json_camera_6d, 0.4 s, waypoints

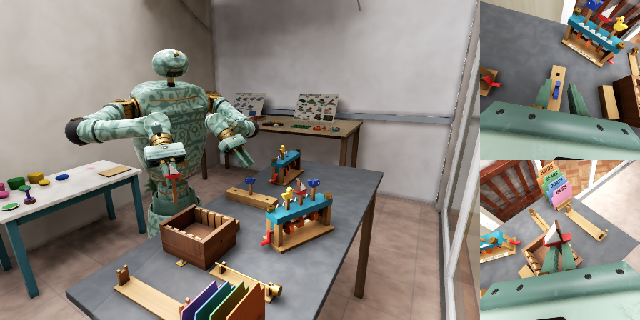R -188 64 766, 35 82 -45, -90 15 -42, 9. L 29 13 1054, 61 77 -19, -58 26 -77, 31. Base. Camera 503, -4 -95 -31
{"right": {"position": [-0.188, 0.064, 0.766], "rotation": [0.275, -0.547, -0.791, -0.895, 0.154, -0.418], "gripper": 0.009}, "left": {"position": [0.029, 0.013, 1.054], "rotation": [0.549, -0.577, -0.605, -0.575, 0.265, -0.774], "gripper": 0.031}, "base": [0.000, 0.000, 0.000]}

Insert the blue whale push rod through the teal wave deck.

{"right": {"position": [-0.188, 0.064, 0.766], "rotation": [0.275, -0.547, -0.790, -0.895, 0.154, -0.418], "gripper": 0.000}, "left": {"position": [0.040, 0.077, 1.069], "rotation": [0.544, -0.583, -0.604, -0.575, 0.265, -0.774], "gripper": 0.031}, "base": [0.000, 0.000, 0.000]}
